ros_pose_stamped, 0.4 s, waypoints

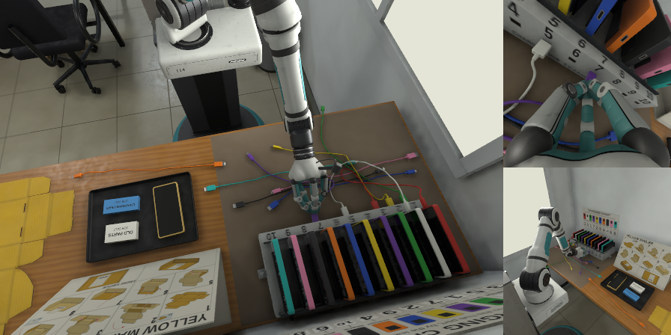R 655 263 858, 87 0 -49, -15 -95 -27, 1, tips 0 -8 149, 8 -3 149, 6 8 145, -4 6 151, -7 -4 148. Base. Camera 803 66 1599, -38 6 -92, 20 98 -2
pose: {position: {x: 0.6555, y: 0.2634, z: 0.8577}, orientation: {x: -0.853, y: 0.135, z: -0.497, w: 0.081}}
gripper: {position: 0.0008}
thumb: {thumb_x: 0.0000, thumb_y: -0.0080, thumb_z: 0.1486}
index: {index_x: 0.0082, index_y: -0.0025, index_z: 0.1487}
middle: {middle_x: 0.0062, middle_y: 0.0076, middle_z: 0.1453}
ring: {ring_x: -0.0038, ring_y: 0.0064, ring_z: 0.1507}
little: {little_x: -0.0074, little_y: -0.0037, little_z: 0.1484}
base: {forward: 0.0000, left: 0.0000, turn_left: 0.000}

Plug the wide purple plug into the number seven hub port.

pose: {position: {x: 0.6475, y: 0.2633, z: 0.8561}, orientation: {x: -0.855, y: 0.136, z: -0.495, w: 0.080}}
gripper: {position: 0.0121}
thumb: {thumb_x: 0.0000, thumb_y: 0.0093, thumb_z: 0.1380}
index: {index_x: -0.0136, index_y: 0.0047, index_z: 0.1342}
middle: {middle_x: -0.0034, middle_y: -0.0050, middle_z: 0.1352}
ring: {ring_x: 0.0112, ring_y: -0.0155, ring_z: 0.1351}
little: {little_x: 0.0128, little_y: 0.0044, little_z: 0.1340}
base: {forward: 0.0001, left: 0.0000, turn_left: 0.000}
